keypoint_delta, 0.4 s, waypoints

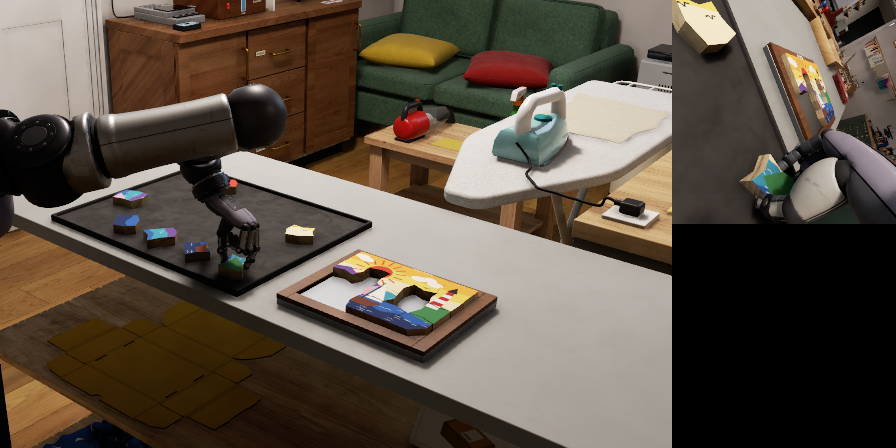R -146 656 1367, -9 98 -19, 91 0 -41, 17, tips 13 18 104, 13 57 105, 6 36 60, -9 34 53. Base. Camera 1522, 1 39 92, 100 -3 0

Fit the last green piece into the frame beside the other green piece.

R509473496511499494485499507t501512498i501488497m500500495r500500498 B500500500
